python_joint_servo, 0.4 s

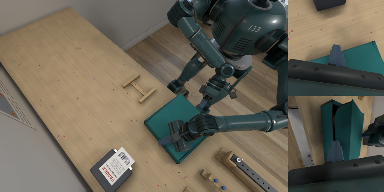R joints 106 -7 -111 100 -128 70 16, 461 140 74, 71 20 -68, 65 18 73, 0. L joints 86 29 -89 66 -100 50 10, 691 132 62, 54 -30 -79, -50 -86 -1, 0. Torso joints 283. Base. Camera 860 159 710, -35 -33 -88, -75 66 5
right.servo_j([1.851, -0.115, -1.941, 1.742, -2.233, 1.219, 0.274])
right.gripper.move(0.000)
left.servo_j([1.496, 0.505, -1.549, 1.160, -1.738, 0.877, 0.168])
left.gripper.move(0.000)
torso.move(0.283)
base.move(0.000, 0.000, 0.000)

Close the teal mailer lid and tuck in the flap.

right.servo_j([1.902, -0.108, -1.854, 1.767, -2.099, 1.272, 0.213])
left.servo_j([1.486, 0.503, -1.554, 1.155, -1.724, 0.890, 0.154])
